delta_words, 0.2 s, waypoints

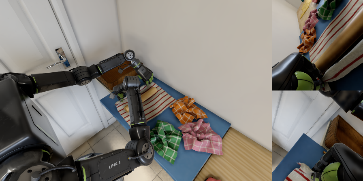R -122 618 527, 0 100 1, -67 0 74, 0, tips 13 37 125, 19 50 125, 5 51 126, -12 47 121, -28 49 110. L 46 617 657, 26 95 18, -66 4 75, 0, tips 15 -40 125, 22 -54 126, 3 -48 126, -12 -47 121, -28 -49 109. Base. Camera 669, -3 72 69, 100 4 0

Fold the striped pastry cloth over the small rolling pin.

R right 8 up 12 near 9 tipaway 0 open 1t504527489i501486494m500494497r500500500l500500500 L right 7 up 9 near 8 tipaway 1 tipleft 1t501486495i499508497m501504498r500500500l500500500 B500500500
